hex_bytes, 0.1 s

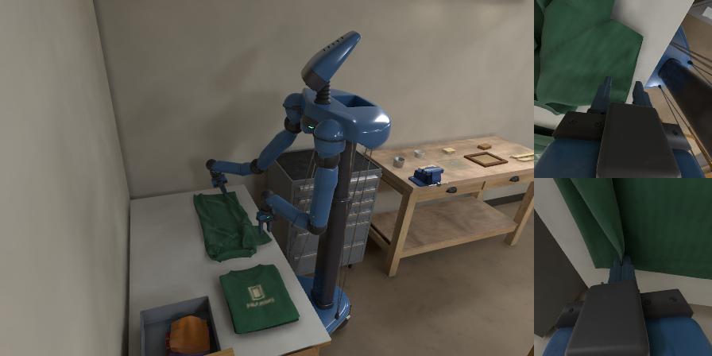R -244 1179 1961, 34 94 8, -91 35 -23, 4. L 23 1176 1551, -4 100 -2, 89 4 45, 40. Base. Camera 1206, 1 48 88, 100 -3 0

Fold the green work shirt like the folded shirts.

800800800800800800F507FD80281680E7FB7F2940800800800
